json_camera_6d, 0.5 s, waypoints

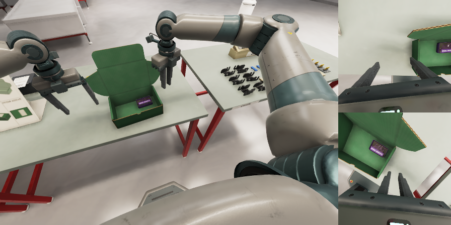R -15 -146 627, -3 57 82, 69 -58 43, 27. L -392 -29 549, 0 59 80, 88 -38 28, 111. Base. Camera 553, 0 -61 -79
{"right": {"position": [-0.015, -0.146, 0.627], "rotation": [-0.722, -0.579, 0.378, 0.691, -0.580, 0.431], "gripper": 0.027}, "left": {"position": [-0.392, -0.029, 0.549], "rotation": [-0.470, -0.712, 0.523, 0.883, -0.375, 0.282], "gripper": 0.111}, "base": [0.000, 0.000, 0.000]}

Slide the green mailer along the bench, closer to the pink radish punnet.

{"right": {"position": [-0.073, -0.101, 0.666], "rotation": [-0.392, -0.788, 0.475, 0.919, -0.312, 0.240], "gripper": 0.023}, "left": {"position": [-0.502, -0.068, 0.592], "rotation": [-0.711, -0.610, 0.349, 0.700, -0.565, 0.437], "gripper": 0.115}, "base": [0.000, 0.000, 0.000]}
